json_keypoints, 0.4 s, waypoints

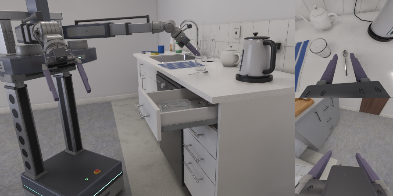R 756 -478 269, 64 -28 -72, -47 -88 -7, 80. L 771 467 270, 51 48 -71, 69 -72 0, 41. Camera 1278 -881 428, -53 80 -29, 84 54 -6
{"right": {"points": [679.5, -444.5, 355.4, 779.6, -434.1, 273.1, 732.6, -522.1, 265.7]}, "left": {"points": [709.9, 409.3, 355.9, 792.0, 445.1, 270.5, 749.9, 489.3, 270.4]}}

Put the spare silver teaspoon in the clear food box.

{"right": {"points": [677.7, -443.6, 267.6, 779.2, -433.9, 186.9, 732.4, -522.0, 179.4]}, "left": {"points": [708.5, 407.7, 268.3, 791.7, 444.8, 184.4, 749.6, 489.0, 184.4]}}
